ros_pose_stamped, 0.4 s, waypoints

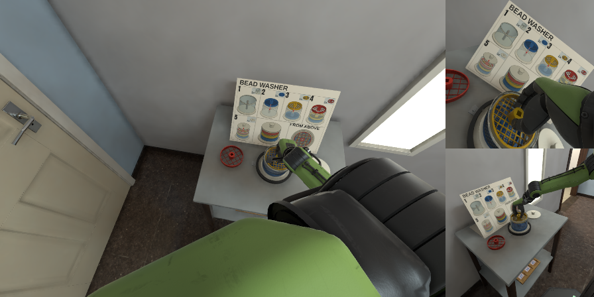R 362 -405 108, 2 0 -100, 81 -58 2, 19, tips 15 28 124, 23 62 125, 6 62 125, -10 43 56. Base. Camera 109 -28 885, 44 -20 -88, -42 -91 0
pose: {position: {x: 0.3622, y: -0.4053, z: 0.1080}, orientation: {x: 0.889, y: 0.458, z: 0.009, w: 0.006}}
gripper: {position: 0.0194}
thumb: {thumb_x: 0.0150, thumb_y: 0.0277, thumb_z: 0.1239}
index: {index_x: 0.0234, index_y: 0.0619, index_z: 0.1250}
middle: {middle_x: 0.0061, middle_y: 0.0624, middle_z: 0.1248}
ring: {ring_x: -0.0102, ring_y: 0.0430, ring_z: 0.0557}
base: {forward: 0.0000, left: 0.0000, turn_left: 0.000}

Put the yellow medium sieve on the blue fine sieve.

pose: {position: {x: 0.3622, y: -0.4056, z: 0.1030}, orientation: {x: 0.889, y: 0.458, z: 0.009, w: 0.006}}
gripper: {position: 0.0046}
thumb: {thumb_x: 0.0160, thumb_y: 0.0460, thumb_z: 0.1188}
index: {index_x: 0.0216, index_y: 0.0510, index_z: 0.1217}
middle: {middle_x: 0.0059, middle_y: 0.0538, middle_z: 0.1209}
ring: {ring_x: -0.0101, ring_y: 0.0426, ring_z: 0.0561}
